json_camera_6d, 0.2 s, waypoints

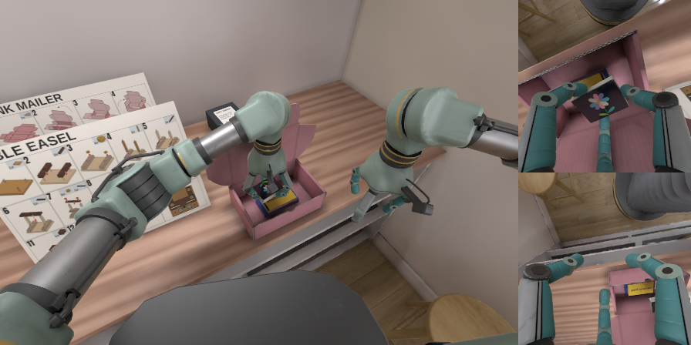R 240 71 541, -1 66 75, -98 -16 13, 70, tips 0 -43 146, 38 22 146, -38 21 146. L 18 43 648, 0 67 75, -81 44 -39, 56, tips 0 34 146, 32 -18 146, -31 -19 146. Base. Head -8 49. Camera 1404, 0 -66 -75
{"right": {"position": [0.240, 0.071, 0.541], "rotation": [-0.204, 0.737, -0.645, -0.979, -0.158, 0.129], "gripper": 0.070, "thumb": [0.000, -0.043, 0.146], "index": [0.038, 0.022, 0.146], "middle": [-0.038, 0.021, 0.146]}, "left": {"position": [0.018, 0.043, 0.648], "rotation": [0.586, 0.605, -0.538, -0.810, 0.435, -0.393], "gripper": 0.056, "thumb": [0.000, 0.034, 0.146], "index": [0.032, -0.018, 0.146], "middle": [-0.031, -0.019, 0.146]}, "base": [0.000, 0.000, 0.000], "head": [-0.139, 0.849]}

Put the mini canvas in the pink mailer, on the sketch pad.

{"right": {"position": [0.240, 0.071, 0.541], "rotation": [-0.210, 0.733, -0.647, -0.978, -0.165, 0.131], "gripper": 0.071, "thumb": [0.000, -0.043, 0.146], "index": [0.037, 0.021, 0.146], "middle": [-0.037, 0.021, 0.146]}, "left": {"position": [0.045, 0.039, 0.675], "rotation": [0.542, 0.633, -0.552, -0.841, 0.406, -0.358], "gripper": 0.041, "thumb": [0.000, 0.022, 0.143], "index": [0.015, -0.010, 0.140], "middle": [-0.014, -0.010, 0.140]}, "base": [0.000, 0.000, 0.000], "head": [-0.138, 0.848]}
